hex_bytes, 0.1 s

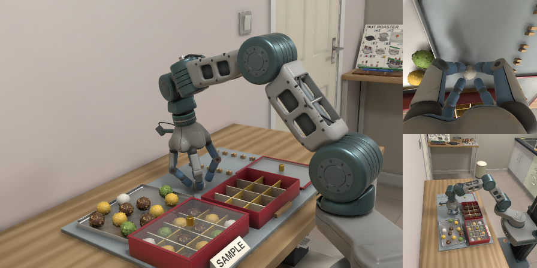R -31 476 1104, 15 99 2, 98 -16 14, 35, tips 0 -27 157, 27 0 158, 0 27 157, -27 0 158. Base. Camera 520, -1 30 95, 100 5 0

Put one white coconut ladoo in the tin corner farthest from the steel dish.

7FF7F9818800800800C87800800800800800800800800800800800800800800800
